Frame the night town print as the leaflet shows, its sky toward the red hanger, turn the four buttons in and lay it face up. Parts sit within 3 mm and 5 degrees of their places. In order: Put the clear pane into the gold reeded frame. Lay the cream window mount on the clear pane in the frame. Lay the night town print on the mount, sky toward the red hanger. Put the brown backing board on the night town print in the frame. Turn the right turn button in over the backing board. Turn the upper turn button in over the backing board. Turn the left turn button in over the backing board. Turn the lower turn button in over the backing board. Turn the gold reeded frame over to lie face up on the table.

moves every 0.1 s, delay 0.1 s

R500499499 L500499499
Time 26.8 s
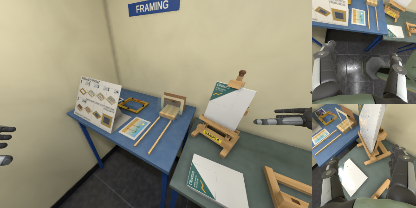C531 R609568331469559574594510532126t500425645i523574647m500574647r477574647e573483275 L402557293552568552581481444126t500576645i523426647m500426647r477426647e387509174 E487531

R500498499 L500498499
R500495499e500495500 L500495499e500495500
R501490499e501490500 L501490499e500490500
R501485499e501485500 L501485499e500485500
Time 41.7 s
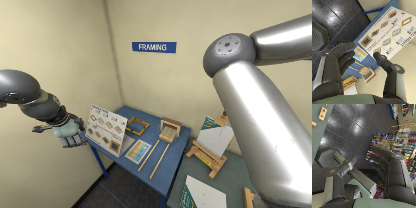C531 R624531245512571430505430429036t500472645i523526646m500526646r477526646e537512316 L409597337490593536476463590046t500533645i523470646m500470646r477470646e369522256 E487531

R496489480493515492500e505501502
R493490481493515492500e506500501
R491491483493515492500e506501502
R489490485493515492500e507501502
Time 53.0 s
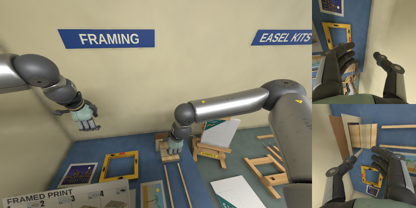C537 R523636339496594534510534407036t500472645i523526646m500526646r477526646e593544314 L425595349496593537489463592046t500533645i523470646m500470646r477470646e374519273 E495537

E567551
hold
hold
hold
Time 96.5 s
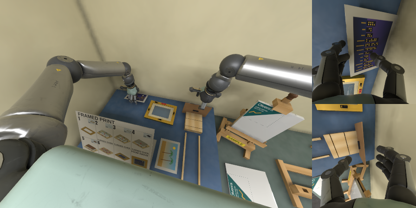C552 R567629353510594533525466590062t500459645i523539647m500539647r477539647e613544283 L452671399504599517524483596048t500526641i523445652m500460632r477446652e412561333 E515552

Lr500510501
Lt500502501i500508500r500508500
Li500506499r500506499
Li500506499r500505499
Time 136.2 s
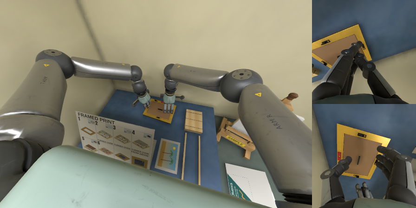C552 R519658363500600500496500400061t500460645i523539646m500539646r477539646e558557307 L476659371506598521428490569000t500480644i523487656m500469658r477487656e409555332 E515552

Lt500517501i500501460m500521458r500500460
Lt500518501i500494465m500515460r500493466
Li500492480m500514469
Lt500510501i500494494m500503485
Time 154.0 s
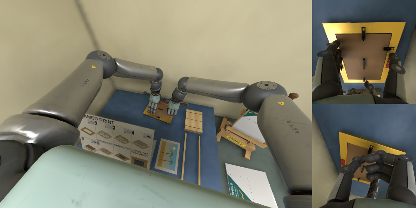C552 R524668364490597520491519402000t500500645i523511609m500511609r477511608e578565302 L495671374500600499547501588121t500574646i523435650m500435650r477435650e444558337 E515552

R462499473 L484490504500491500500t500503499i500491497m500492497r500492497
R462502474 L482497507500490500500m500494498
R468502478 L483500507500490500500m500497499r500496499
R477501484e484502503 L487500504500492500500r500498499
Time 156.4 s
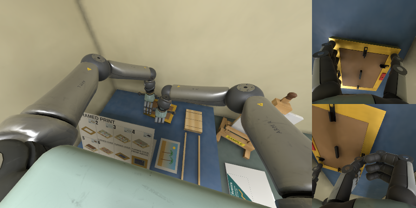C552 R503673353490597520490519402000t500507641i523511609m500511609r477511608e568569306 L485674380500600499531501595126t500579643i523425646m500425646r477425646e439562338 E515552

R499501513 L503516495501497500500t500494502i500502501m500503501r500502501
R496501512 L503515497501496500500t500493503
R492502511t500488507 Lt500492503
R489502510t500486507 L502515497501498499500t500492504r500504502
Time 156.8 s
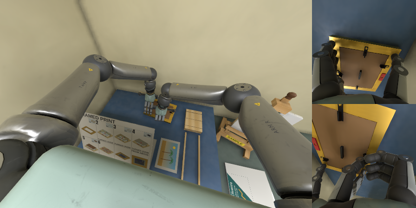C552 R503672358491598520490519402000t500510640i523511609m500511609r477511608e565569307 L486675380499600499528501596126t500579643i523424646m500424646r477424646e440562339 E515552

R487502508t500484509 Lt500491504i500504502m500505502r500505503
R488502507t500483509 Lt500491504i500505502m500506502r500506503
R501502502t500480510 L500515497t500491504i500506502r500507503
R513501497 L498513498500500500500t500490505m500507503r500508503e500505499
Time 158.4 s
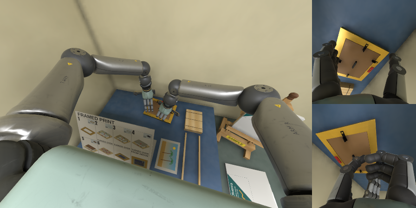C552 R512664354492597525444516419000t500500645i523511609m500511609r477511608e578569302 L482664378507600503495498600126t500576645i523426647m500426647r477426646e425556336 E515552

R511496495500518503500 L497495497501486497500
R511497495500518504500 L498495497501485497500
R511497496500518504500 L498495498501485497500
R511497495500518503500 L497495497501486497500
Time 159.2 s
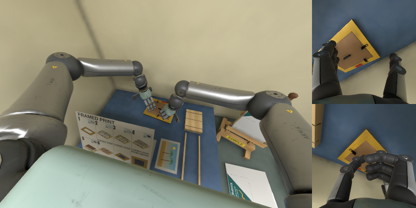C552 R521662351496596529409508460000t500500645i523511609m500511609r477511608e587572299 L480661377515599509452499588126t500576645i523426647m500426647r477426646e413559333 E515552

R510497495500518503500 L498495497500486497500e494499498
R511496496500518504500 L497496497500485497500
R511496496500517504500 L498495498501485497500
R510497495500517503500e505496499 L498495497501486497500
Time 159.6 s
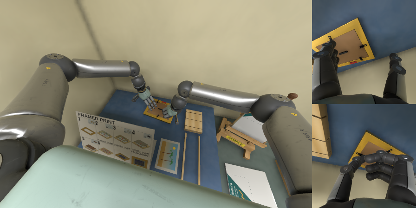C552 R525661350498596529401502487000t500500645i523511609m500511609r477511608e590574297 L479659376516598513434501575126t500576645i523426647m500426647r477426646e409559332 E515552

R510497494499518503500e503487502 L498495497501486497500
R511496495499518504500e504486501 L497495497501485497500
R510496495500518504500e504489500 L497495497500486496500
R510497495500518503500e503493500 L498495498500486496500
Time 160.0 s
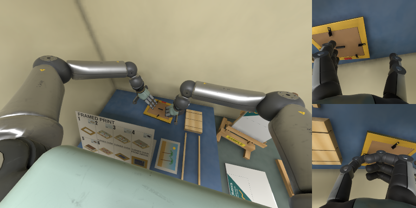C552 R530659348501596529401497513000t500500645i523511609m500511609r477511608e592570297 L478657376517597518419504558126t500576645i523426647m500426647r477426646e404560330 E515552

R510497495500516503500e502493500 L498496498501487497500
R509497497500514503500e503490500 L499496498501490498500
R506498498500508502500e501494500 L500497498500494499500
R502499498e498497501
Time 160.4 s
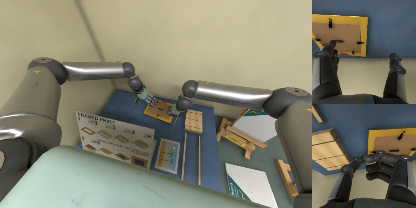C552 R533658347503596529407492537000t500500645i523511609m500511609r477511608e594566297 L477655376518596522410508542126t500576645i523426647m500426647r477426646e401560328 E515552

R500499498500500500500e498500501
hold
hold
hold
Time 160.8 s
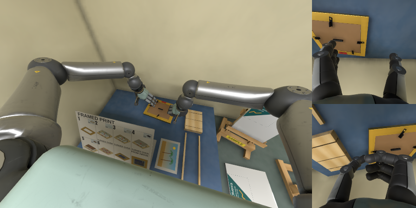C552 R534657346504596529408492539000t500500645i523511609m500511609r477511608e594565297 L477655375518596522409508541126t500576645i523426647m500426647r477426646e401560328 E515552

R495502500501490499500 L502502499500509502500
R488504502502480499500 L504504500500519504500
R485505503502475498500 L505505501499523505500
R485505503502474498500 L506506501499525506500
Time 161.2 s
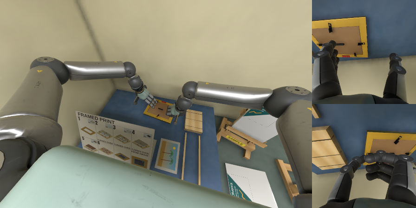C552 R530659347499595530402493520000t500500645i523511609m500511609r477511608e593565297 L477657376518597518418505556126t500576645i523426646m500426647r477426646e403560329 E515552

R484505503503473499500e497498501 L506506501500526506500e520495509
R484506503503473499500 L506506501500526506500
R484505503502473498500 L506506501499525506500
R483505502502473498500 L506506500499525506500
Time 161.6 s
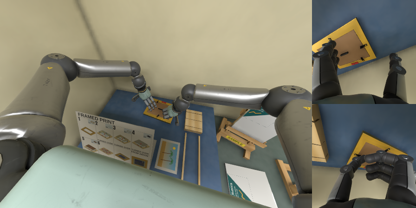C552 R523662349490594531402496480000t500500645i523511609m500511609r477511608e592565298 L480660377515598510445500583126t500576645i523426646m500426647r477426646e410559332 E515552

R483504503503472499500 L505506501499526505500
R484505503503472499500 L505506501499526505500
R484505503502473498500 L506506500500525506500
R484505503502473498500e485496507 L506506500500525506500
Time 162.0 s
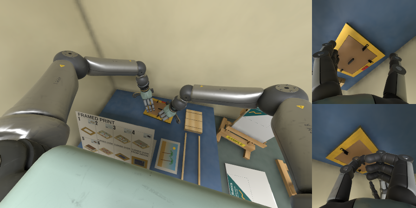C552 R515665351480594528419500442000t500500645i523511609m500511609r477511608e589565299 L482663378510599504481498598126t500576645i523426646m500426647r477426646e419558335 E515552

R484505504503473498500e484496507 L505507501499525506500e531497505
R484504504503474499500e484497506 L506506501499524506500e531497504
R486504502502478499500 L506504500500521505500e526499503
R490503501501483499500 L503504499500516503500e518500503
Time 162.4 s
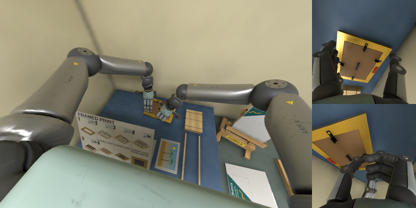C552 R508667353473594522447504415000t500500645i523511609m500511609r477511608e583563302 L484666378502600501518499598126t500576645i523426646m500426647r477426646e431556337 E515552

R495501500501491499500 L501501499500508502500
R499500500501497500500
L500499498500500500500
hold
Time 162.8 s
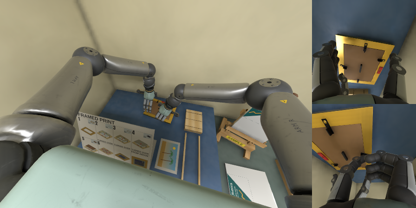C552 R506668354472594519458506409000t500500645i523511609m500511609r477511608e580562303 L485667378500600500529500596126t500576645i523426646m500426647r477426646e435556337 E515552

hold
hold
R500505500 L500509499
R500510501 L501519500
R500511501 L501522499
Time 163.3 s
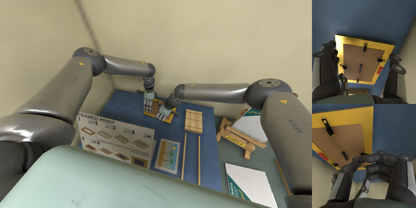C552 R506669354472594519458506410000t500500645i523511609m500511609r477511608e579563303 L485669379500600500529500596126t500576645i523426646m500426647r477426646e435557337 E515552

R500509501 L501519499
R500506500 L500516499
R499503501 L500517497500499500500r500501501
R496502506499500500500 L503518496500498500500i500502501
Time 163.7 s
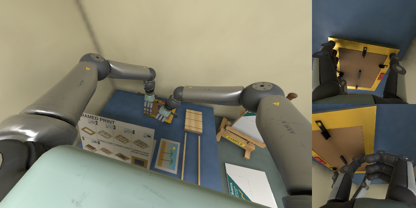C552 R506673355472594519458506410000t500500645i523511609m500511609r477511608e578566304 L485675380500600500529500596126t500576645i523424646m500424646r477424646e438561338 E515552

R493501510 L505518494500497500500m500503501r500503501
R490500511 L505518494500497500500t500499500i500503501
R487500509 L505518495i500504502m500504502r500504502
R486499507t500496502 L505517496500498499500m500505502r500505503
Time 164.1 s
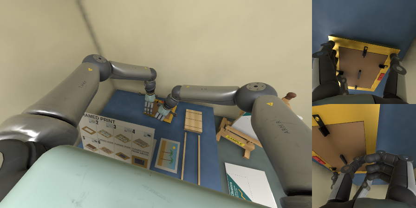C552 R504674359472594518458505409000t500503643i523511609m500511609r477511608e574567306 L486675381499600500526500596126t500577644i523424645m500423645r477423645e440562339 E515552

R485498506 Lm500506502r500506503
R494497503t500494504 L501517497500500499500t500496502i500506503m500507503r500508504
R502495499t500493504 L498515498500502499500i500507503m500508503r500509504
R506491499t500492505 L497505498500503499500t500494503m500509503r500510504
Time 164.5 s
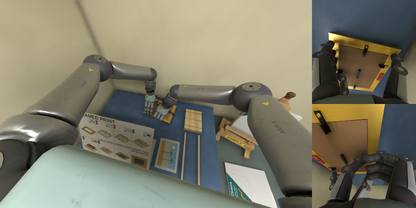C552 R503674359473594518458505409000t500504643i523511609m500511609r477511608e572568306 L486675381499600500526500597126t500579643i523423645m500423645r477422645e440562339 E515552

R506488499t500493503 L496494498i500508503m500509503
R503486499t500499500 L497486499t500493504i500507503m500507503r500509503
R501484498t500502499 L498480498t500494503i500503502m500502502
R500485496 L499477497t500499500i500498499m500497499r500497499
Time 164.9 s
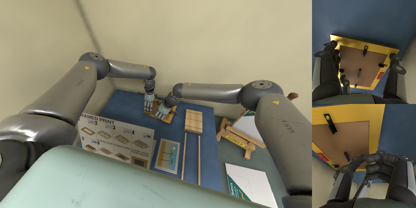C552 R505669357472594518458505410000t500497647i523511609m500511609r477511608e576564303 L485672379500600499528501596126t500575645i523429648m500430648r477430649e437559337 E515552

R500488496t500502499 L500481497t500502499i500496498m500496498r500495498
R501493498 L501489498r500495498
L501497499
hold
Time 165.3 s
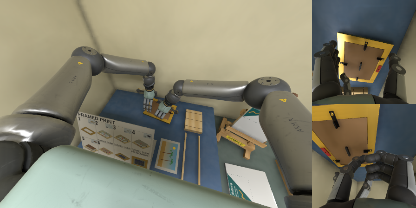C552 R505664357472594519458505409000t500499645i523511609m500511609r477511608e578562304 L485665379500600500528500596126t500574646i523427647m500427647r477428647e435555338 E515552

Lm500499500
hold
hold
hold
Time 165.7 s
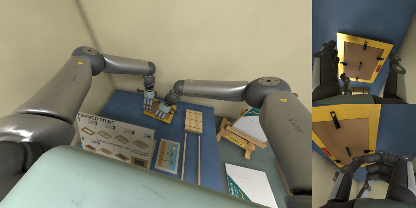C552 R505665357472594518458505409000t500499645i523511609m500511609r477511608e578562303 L485665379500600500528500596126t500575645i523426647m500426646r477427647e435555337 E515552

R507498497500510501500 L498496498501491498500
R513496494499520501500 L496494498501482496500
R516495492498525501500e516502494 L495494497501478495500
R516495491498527502500e514502495 L495494496501476494500
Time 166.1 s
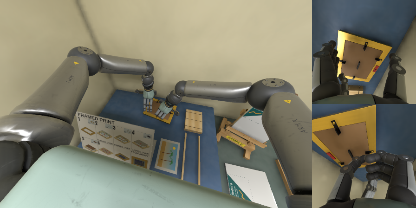C552 R507664356473594521448504414000t500499645i523511609m500511609r477511608e581562302 L484664379502600501519499598126t500576645i523426647m500426646r477427647e430555337 E515552

R517496491498527502500 L494493497501475494500
R517495492498527502500 L495493497501475494500e480502497
R518495492498527502500 L495493497501475494500
R518496492497527502500 L495493497500475495500
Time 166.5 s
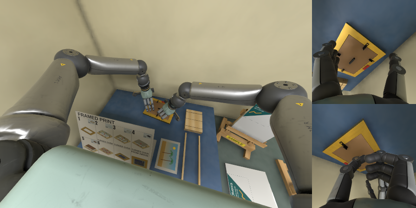C552 R514662353480594528419500441000t500499645i523511609m500511609r477511608e588563300 L482662378510599504482498598126t500576645i523426647m500426646r477427647e420556335 E515552

R518496492497528502500 L495493497500475495500
R517495492498528502500 L495493497501476494500
R517495492498528502500 L494494496501475494500
R516495492498527502500e502500499 L495493496501475494500
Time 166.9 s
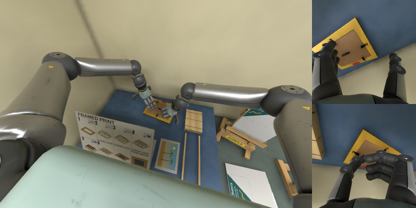C552 R523660350490594531401495485000t500499645i523511609m500511609r477511608e592565298 L479659377516598511443500582126t500576645i523426647m500426646r477427647e410558332 E515552

R517496492498527501500 L495493496501475494500
R517495493498526501500 L496494497501476494500
R514496493498523502500 L497494497501480495500
R511497495498517501500 L498495497500485497500
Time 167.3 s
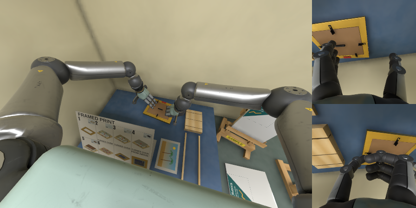C552 R530658347500595531403492525000t500499645i523511609m500511609r477511608e593566297 L477656376519596519417506555126t500576645i523426647m500426646r477427647e402560329 E515552

R507498497499510500500 L499497498500492499500
hold
L500499499500500500500
hold
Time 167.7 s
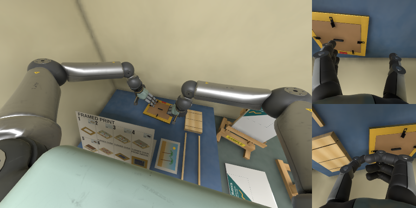C552 R533658346504596529409492541000t500499645i523511609m500511609r477511608e593566297 L476655376519596522410508543126t500576645i523426647m500426646r477427647e400561328 E515552

hold
hold
L501499499
R501499500 L502500501 B499499502
R502499502500501501500 L503500503500501500500 B497497504
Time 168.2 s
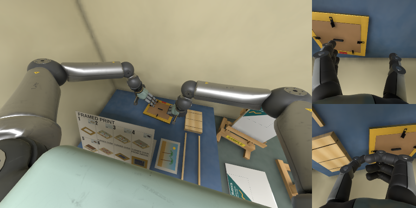C552 R533658346504596529409492541000t500499645i523511609m500511609r477511608e593566297 L476655376519596522410508543126t500576645i523426647m500426646r477427647e400561328 E515552

R502499503 L504499505 B495495506
R503499503500502500500 L505498506500502500500 B494493508
R504499504 L506498507500502500500 B493492509
R504499506500502500500 L507498510501502500500e511497505 B491491511
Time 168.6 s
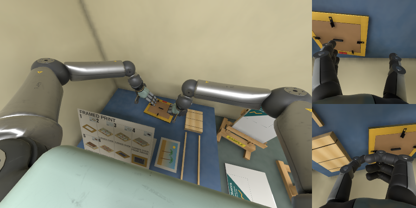C552 R534658348505596528410492543000t500499645i523511609m500511609r477511608e593566297 L478656379520596521411508545126t500576645i523426647m500426646r477427647e403561330 E515552

R505500507500503500500 L507499512501502500500 B490490512
R504500507 L507499512500503500500 B490490513
R504499507501502500500 L508499512500503500500 B490489513
R505499508501503500500 L509499513500503500500 B490489514
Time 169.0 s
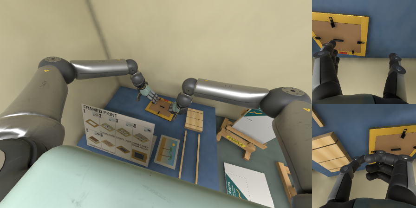C552 R536659352506596528411492545000t500499645i523511609m500511609r477511608e592566298 L481656385521596520413508549126t500576645i523426647m500426646r477427647e407561332 E515552

R505499508500503500500 L509499513 B490489514
R505499507500503500500 L509499512500502500500 B490489514
R505499507500503500500 L508499512500503500500 B490489513
R505499506500502500500 L507499510501503500500 B490490512
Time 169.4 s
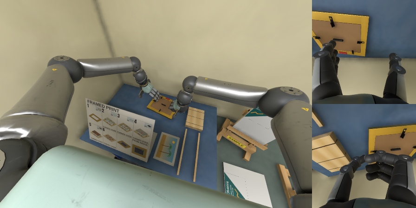C552 R538658355507596528414492550000t500499645i523511609m500511609r477511608e591566298 L484656391521596519415509552126t500576645i523426647m500426646r477427647e413561334 E515552

R504499505500502500500 L507499509501502500500 B491491511
R503499504 L506499508 B493492510
R503499504500502500500 L505499507500501500500 B494494508
R503500504 L504499505 B495496506
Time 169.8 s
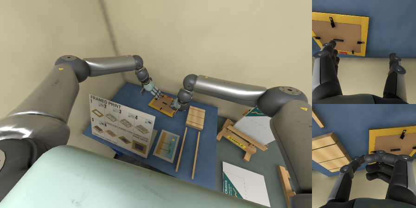C552 R539658358508596528415492552000t500499645i523511609m500511609r477511608e590566299 L487656396522596519416508554126t500576645i523426647m500426646r477427647e418561335 E515552

R502500502 L503499503500501500500 B497497504
R500499500501500500500
hold
hold
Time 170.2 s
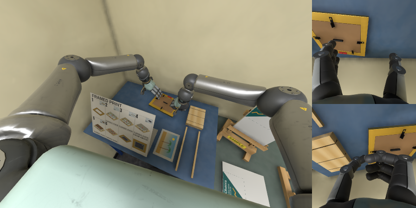C552 R540658359508596528415492553000t500499645i523511609m500511609r477511608e590566299 L488656397522596519417508555126t500576645i523426647m500426646r477427647e420561335 E515552

hold
R501499498
hold
hold
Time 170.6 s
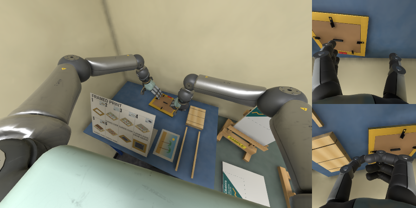C552 R540659359508596528415492553000t500499645i523511609m500511609r477511608e590566298 L488656397522596519417508555126t500576645i523426647m500426646r477427647e420561335 E515552

hold
Lt500492503i500504502m500504502r500504502
Lt500463510i500519507m500514506r500520507
Lt500430507i500542510m500537510r500541510
Lt500406490i500553507m500557507r500553507
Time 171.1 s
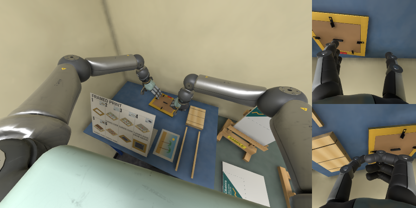C552 R540659359508596528415492553000t500499645i523511609m500511609r477511608e590566298 L488656397522596519417508555106t500558652i523437651m500434650r477438651e420561335 E515552

Lt500415476i500548502m500545504r500547502
Li500529499m500526500r500529499
Lt500477487i500508499r500509499
Lt500491495i500501499m500518497r500498500
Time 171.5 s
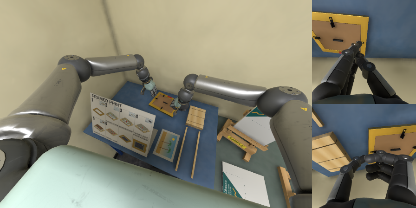C552 R540659359508596528415492553000t500499645i523511609m500511609r477511608e590566298 L488656397522596519417508555000t500481644i523487656m500470658r477487656e420561335 E515552

Lt500496496i500509491m500524490r500507491
Lt500507499i500507474m500523473r500507474
Lt500516499i500503459m500519457r500504458
Lt500519500i500491464m500514460r500492463
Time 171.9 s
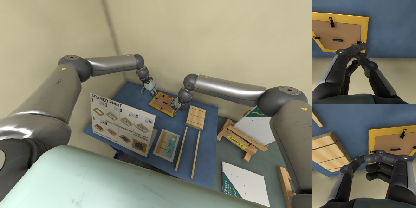C552 R540659359508596528415492553000t500499645i523511609m500511609r477511608e590566298 L488656397522596519417508555000t500483643i523499638m500473649r477499639e420561335 E515552

Lm500513469
Lt500509501i500493493
Lt500504499i500497497m500499496r500497498
Lt500501499i500499499m500501496r500499499
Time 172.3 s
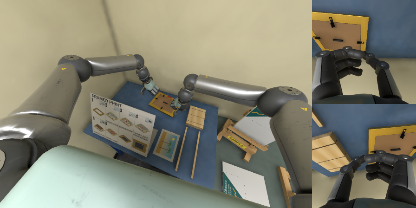C552 R540659359508596528415492553000t500499645i523511609m500511609r477511608e590566298 L488656397522596519417508555000t500500644i523490609m500486613r477490609e420561335 E515552

R498505496501500499500 L496505496501500499500t500501501m500501496
R495514492503500498500 L488515492503500498500m500501497
R492522489505500497500 L481523488505500498500
R491527488506500496500 L478528486505500497500
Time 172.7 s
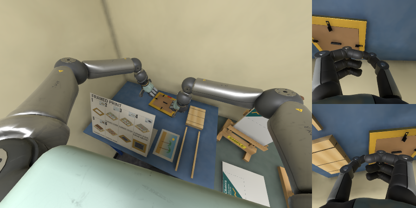C552 R538663357510595531415492553000t500499645i523511609m500511609r477511608e589568298 L484661395524595521417508555000t500501644i523489608m500488609r477489608e416563334 E515552

R492527491504501496500 L481529487505500497500t500499501m500501499
R495524495501501497500 L489528490504499500500
R497520499500501498500 L497524494503499502500m500501500
R500517500499501498500 L502521496502499502500t500499500
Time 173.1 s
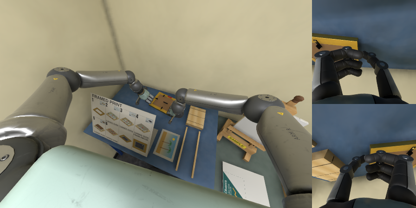C552 R536674355516593535415495553000t500499645i523511609m500511609r477511608e585576299 L478673391525593528417506555000t500501645i523489608m500488608r477489608e407570330 E515552

R498511501 L505513496502499502500
R495505502 L507506495
R491503503 L509501493
R488503505499500500500 L511501492
